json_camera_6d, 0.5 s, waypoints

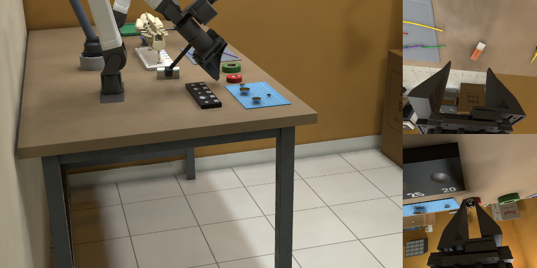R 39 -176 1863, 64 58 51, -37 -35 86, 19. L -9 -474 2375, 5 92 38, -15 -37 92, 75. Camera 548, -3 -93 -37
{"right": {"position": [0.039, -0.176, 1.863], "rotation": [-0.677, 0.736, 0.003, -0.371, -0.345, 0.862], "gripper": 0.019}, "left": {"position": [-0.009, -0.474, 2.375], "rotation": [-0.987, 0.105, -0.119, -0.150, -0.368, 0.918], "gripper": 0.075}}

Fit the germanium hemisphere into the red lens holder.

{"right": {"position": [0.040, -0.164, 1.867], "rotation": [-0.654, 0.755, 0.041, -0.348, -0.349, 0.870], "gripper": 0.017}, "left": {"position": [-0.009, -0.474, 2.375], "rotation": [-0.987, 0.104, -0.119, -0.150, -0.368, 0.918], "gripper": 0.075}}
